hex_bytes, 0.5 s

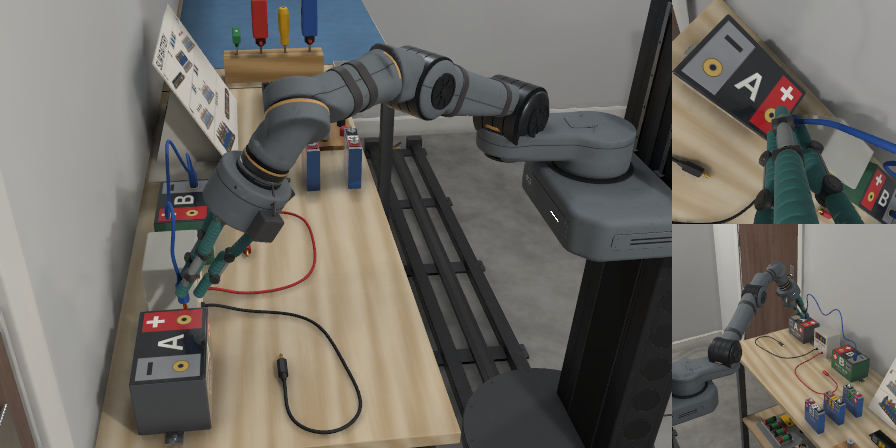R -198 621 829, -51 86 -3, -85 -52 -7, 18. Base. Camera 777, 0 53 85, 100 -1 0

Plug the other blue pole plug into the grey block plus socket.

80A7D984878E7E97B7FFF800800800
